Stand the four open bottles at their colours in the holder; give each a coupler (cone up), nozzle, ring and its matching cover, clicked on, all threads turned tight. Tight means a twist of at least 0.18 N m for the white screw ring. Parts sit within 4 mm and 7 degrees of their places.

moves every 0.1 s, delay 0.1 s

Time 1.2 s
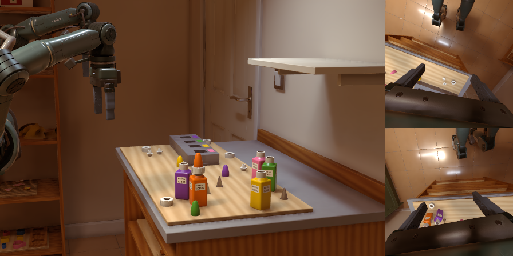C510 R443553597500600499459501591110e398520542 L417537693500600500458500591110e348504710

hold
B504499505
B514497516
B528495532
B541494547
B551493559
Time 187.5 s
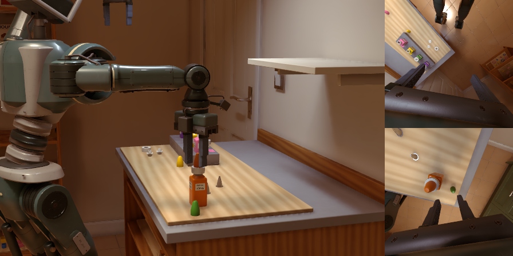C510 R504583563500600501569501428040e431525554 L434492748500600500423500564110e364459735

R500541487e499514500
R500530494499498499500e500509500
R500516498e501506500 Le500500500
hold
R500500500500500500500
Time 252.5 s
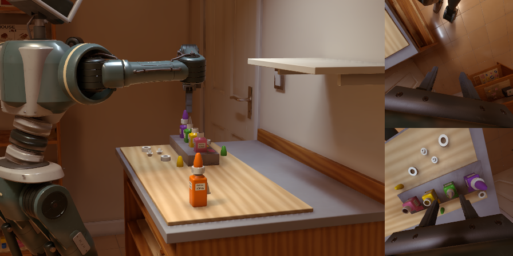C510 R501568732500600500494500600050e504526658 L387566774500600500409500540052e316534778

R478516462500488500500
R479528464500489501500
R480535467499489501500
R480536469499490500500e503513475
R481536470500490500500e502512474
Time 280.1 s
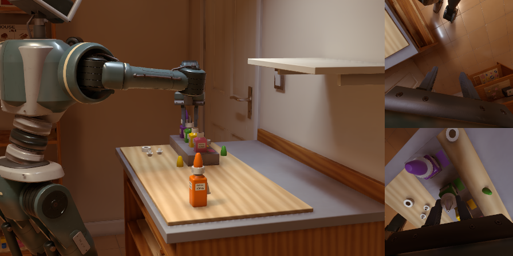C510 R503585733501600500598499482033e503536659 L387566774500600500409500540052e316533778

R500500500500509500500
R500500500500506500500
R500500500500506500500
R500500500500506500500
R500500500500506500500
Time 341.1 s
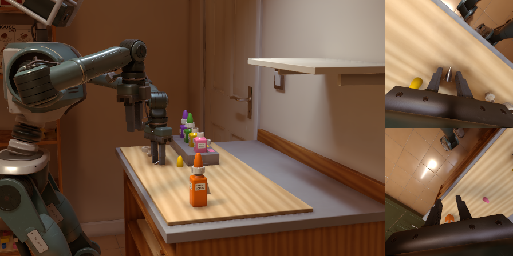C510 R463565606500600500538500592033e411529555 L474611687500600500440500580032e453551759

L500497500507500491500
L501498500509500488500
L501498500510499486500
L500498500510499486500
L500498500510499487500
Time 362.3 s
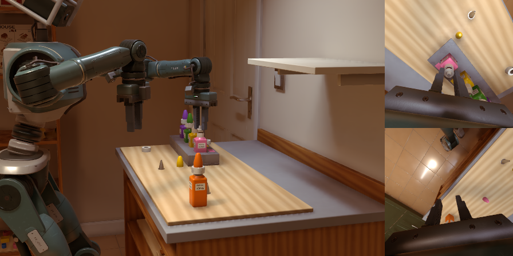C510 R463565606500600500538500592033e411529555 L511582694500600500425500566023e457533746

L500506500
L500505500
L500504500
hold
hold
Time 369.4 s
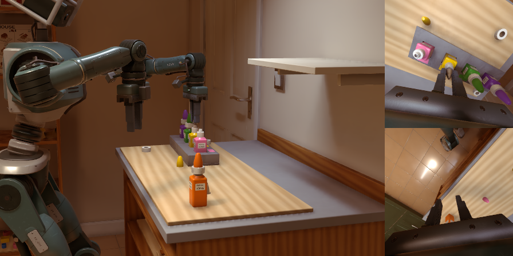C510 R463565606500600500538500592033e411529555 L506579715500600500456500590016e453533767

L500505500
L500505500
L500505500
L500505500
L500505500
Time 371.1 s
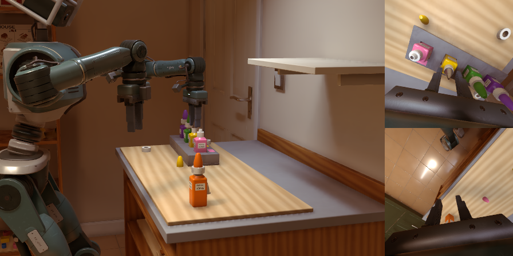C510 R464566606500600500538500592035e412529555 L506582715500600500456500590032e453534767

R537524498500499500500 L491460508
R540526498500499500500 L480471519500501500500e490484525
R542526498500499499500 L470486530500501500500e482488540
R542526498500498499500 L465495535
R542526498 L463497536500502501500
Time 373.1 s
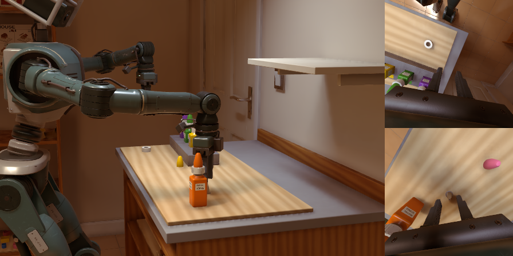C510 R513600602500600500533500594036e444540575 L458570762500600500463500593032e409530816

R500519502
R500521501
R500515500500500500476
R500509500
R500504500
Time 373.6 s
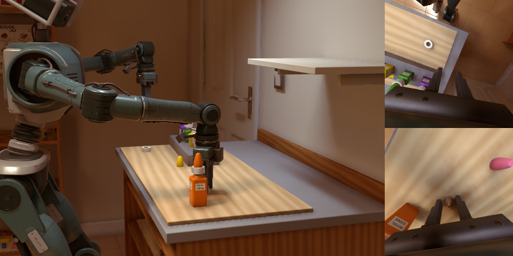C510 R513608603500600500533500594029e444543576 L458570761500600500463500593032e409530816

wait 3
R500500500500500500495
hold
hold
R500489505
R500479512
R500476528 L500500500
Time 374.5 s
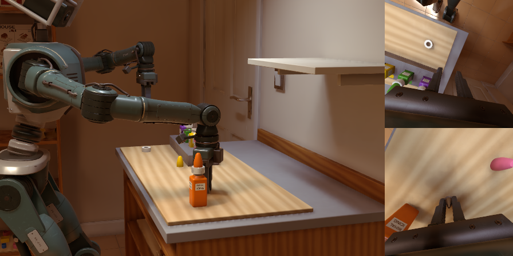C510 R513608603500600500533500594016e445542576 L458570761500600500463500593032e409530816

R499480542
R498483549
R499484550
R499484550501500500500
R498484549
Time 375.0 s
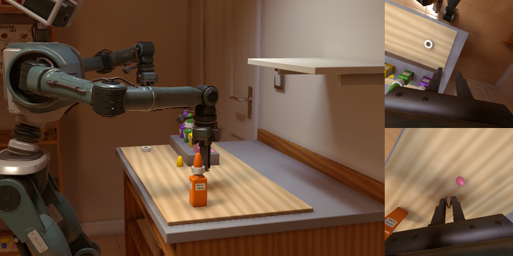C510 R513596624500600499533501594016e451540583 L458570761500600500463500593032e409530816

R498484550
R498483550
R499483550
R499484549
R499484549
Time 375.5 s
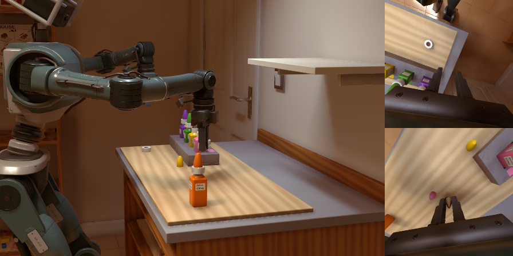C510 R513587650500600500533500594016e460537597 L458570761500600500463500593032e409530816

R498484549
R498484549
R498484549
R499485549
R499486547501499500500
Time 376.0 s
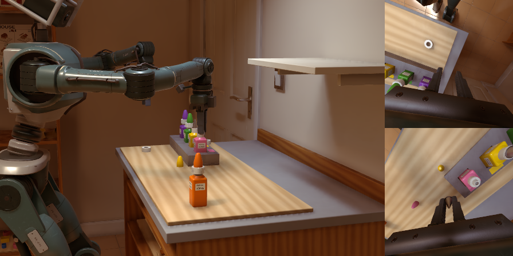C510 R512579677500600500533500594016e467533618 L458570761500600500463500593032e409530816

R499495535
R499505520500500500500
R500506508
hold
R500500500
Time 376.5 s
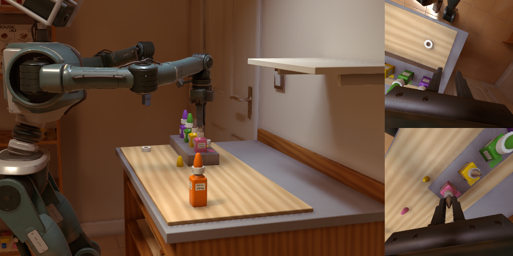C510 R512577692500600500533500594016e467531633 L458570761500600500463500593032e409530816

hold
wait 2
R500501500
R499503500
R498504499
R499505499
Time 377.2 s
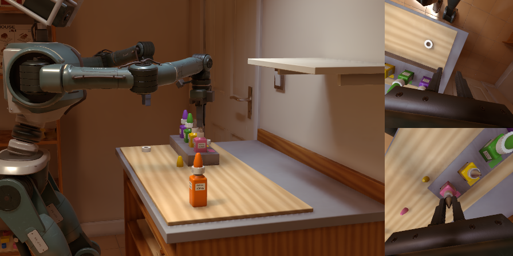C510 R512578692500600500533500594016e467531633 L458570761500600500463500593032e409530816

R500506500
R500506501
R499505500
R500505500
R500504500
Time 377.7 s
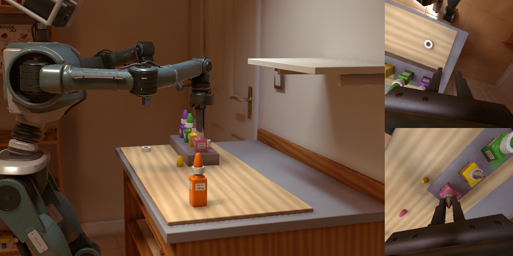C510 R511580692500600500533500594016e467533632 L458570761500600500463500593032e409530816

hold
R500500500
hold
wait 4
R500500500500500500515
hold
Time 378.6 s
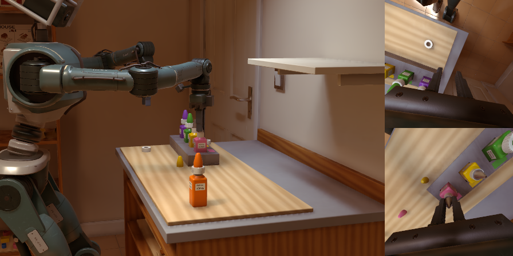C510 R511581692500600500533500594016e467533632 L458570761500600500463500593032e409530816

hold
hold
hold
hold
R500487500 L513500502500496500519
R499473499 L527500504500492500500
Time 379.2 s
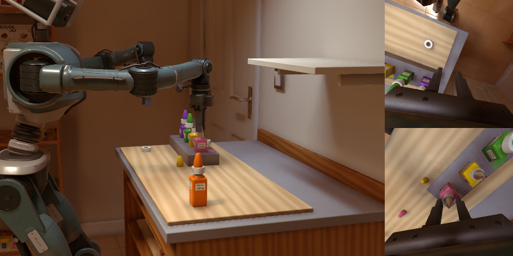C510 R511581692500600500533500594031e467533632 L458570762500600500463500593032e409530816

R495465493 L540500506500489500500
R489466483500499500500 L548500508500487500500
R481478469500497500500 L551500508500486500500
R476491459500496500500 L551502508500485500500
R472498453500496501500 L551507508500485500500
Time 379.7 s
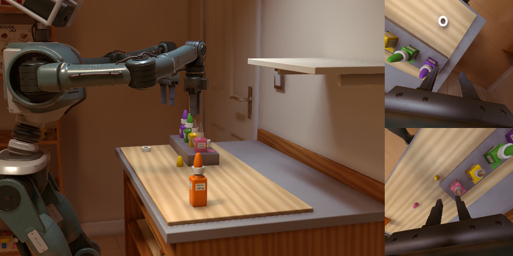C510 R505566683501600500530500595031e467527623 L482570765499600500443500582051e421531809

R471498452500496501500 L551514508500485499500
R471498452500495501500e482496446 L548523507500487499500
R471499452500495501500e478492448 L543531506500488499500
R471499453500496501500 L537538506500489499500
R472499454499496501500 L533542505500491499500
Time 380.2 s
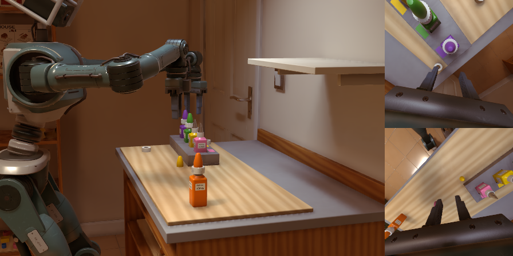C510 R490565658500600501522499597031e459526595 L506582769499600500424500565051e436534797

R472499453499496501500 L529544504500492499500
R472499453500496500500 L524544503501493499500
R472498453500496500500 L515538502
R473500456499496501500 L507528501500498499500
R481508469499497501500 L503515501
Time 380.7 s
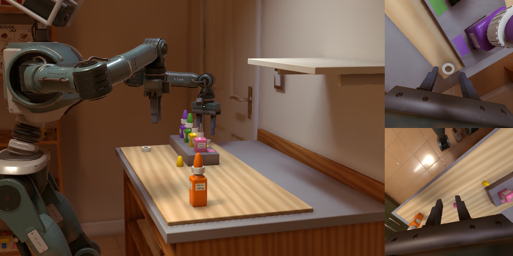C510 R475564634501600501515499599031e442527572 L518603770500600500417500556051e445542784

R489515484 L501506500500500500500
R496512494
hold
hold
hold
L500505501
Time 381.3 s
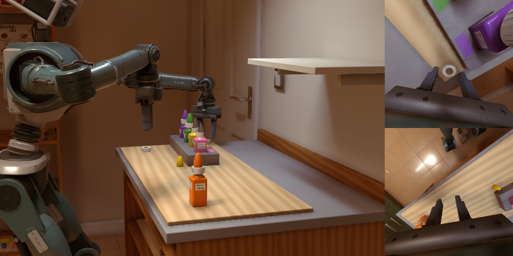C510 R470568627500600500513500599031e433529565 L519605771500600500417500556051e445543783

L500511501
L499513500
L500510499500500500477
L500506500
L500503500
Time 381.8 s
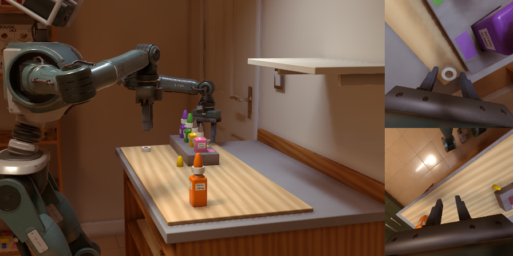C510 R470568627500600500513500599031e433529565 L518609771500600500417500556051e445545782

hold
hold
hold
L500500501500500500494
hold
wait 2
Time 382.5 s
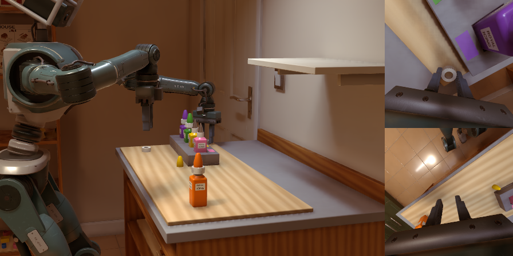C510 R470568627500600500513500599031e433529565 L518610771500600500417500556033e445546782

L500487499500499500500
L499473496500497500500
R500500500 L497461490500492500500
L496458485500487500500
L496463482500483500500
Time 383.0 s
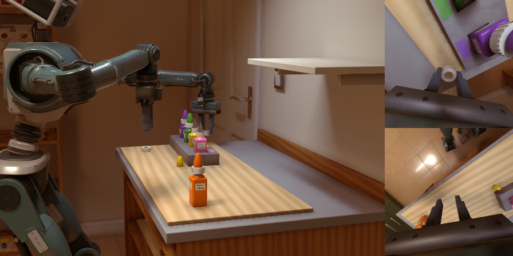C510 R470568627500600500513500599031e433529565 L518600769500600500414500551033e445541784

L495470480500482500500
L495477480500482501500
L496480481499481501500
L496481480499481500500
L495481481500482500500
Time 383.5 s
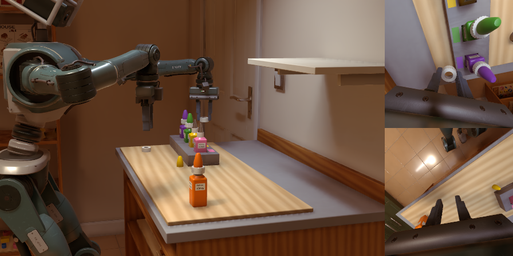C510 R470568627500600500513500599031e433529565 L516584758500600500401500517033e446535784

L496481481500482500500
L496481480500482500500
L496482480500481500500
L495482480500482501500
L495484480499482501500
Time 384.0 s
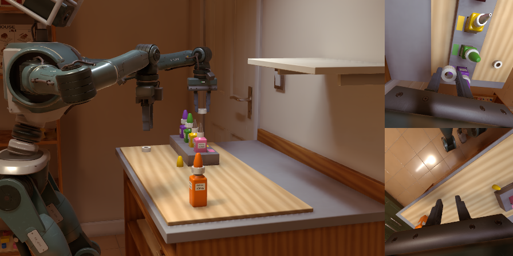C510 R470568627500600500513500599031e433529565 L513574748500600500401500483033e447532782

L496488480500481500500
L496492481500481500500
L496496481500482500500
L496499481500482500500
L496500481500481500500
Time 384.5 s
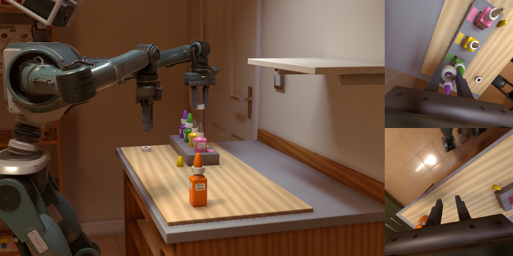C510 R470568627500600500513500599031e433529565 L511569737500600500413500452033e449529778

L495500480500481500500
L496500480500482500500
L496501480500482500500
L496501481499482500500
L496501481499481500500
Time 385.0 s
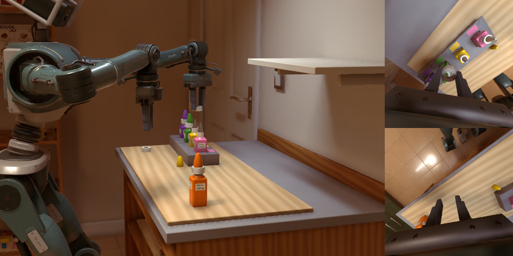C510 R470568627500600500513500599031e433529565 L508569727500600500434500425033e451530773

L496501480500481500500
L496502480500482500500
L496503482500483500500
L497508487500487500500
L498512491500491501500
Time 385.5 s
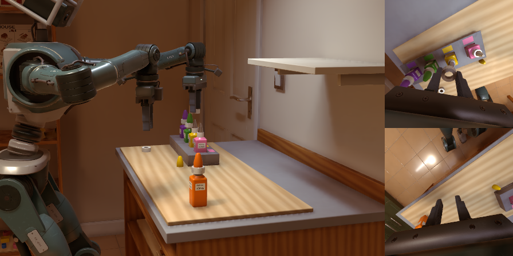C510 R470568627500600500513500599031e433529565 L506570717501600500462500408033e453531768

L499509495500495501500
hold
hold
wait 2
L500504500
L500509501
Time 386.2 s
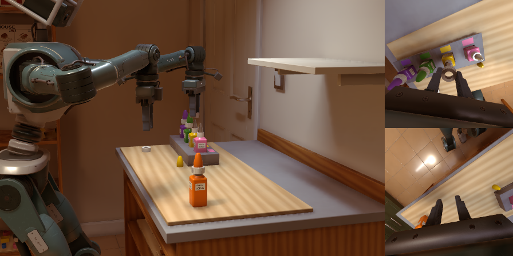C510 R470568627500600500513500599031e433529565 L506573715500600500467500405033e454532766

L500516501
L500520500
L500519500
L500514500
L500508500
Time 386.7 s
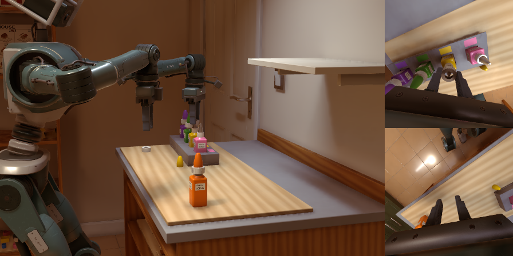C510 R470568627500600500513500599031e433529565 L506581715500600500467500405033e453536767

hold
hold
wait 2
L500500500
L500501500
L500502500500504499500
